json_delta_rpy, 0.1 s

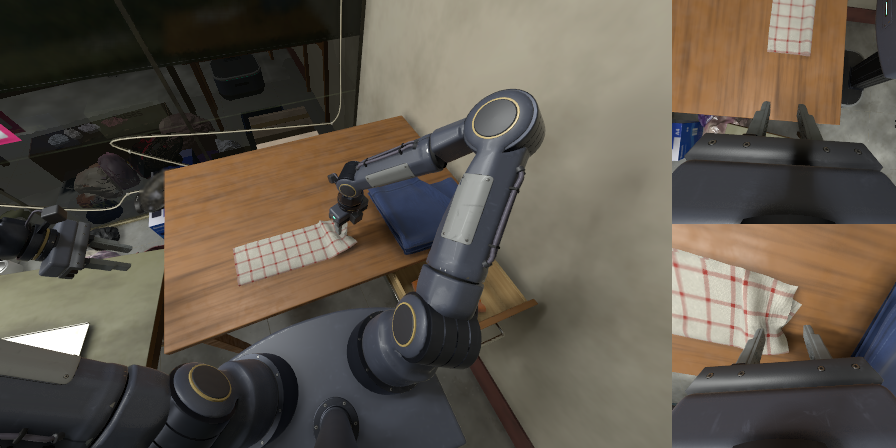R 435 -178 832, 4 2 -100, 36 -93 0, 55. L 421 382 975, 3 -53 -85, -100 -6 0, 38. Base. Head -17 57. Camera 39 -20 1505, 51 -16 -84, -30 -96 0

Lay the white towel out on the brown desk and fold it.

{"right": {"position": {"x": -0.7, "y": -0.8, "z": 1.6}, "rotation": {"roll": 0.1, "pitch": 0.2, "yaw": 3.9}, "grip": 0.53}}
